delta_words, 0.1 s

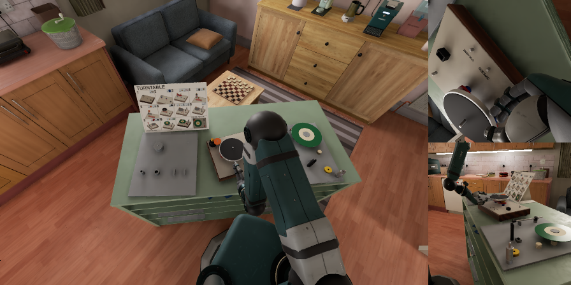R 107 790 365, -35 -8 94, 9 99 12, 15, tips 15 32 123, 23 62 125, 6 62 125. Base. Head 32 58. Camera 903, 0 85 53, 100 0 0

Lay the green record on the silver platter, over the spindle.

R right 3 up 21 near 1 tipnear 6 tipright 3 close 6t501505499i500496499m500497499 E501500
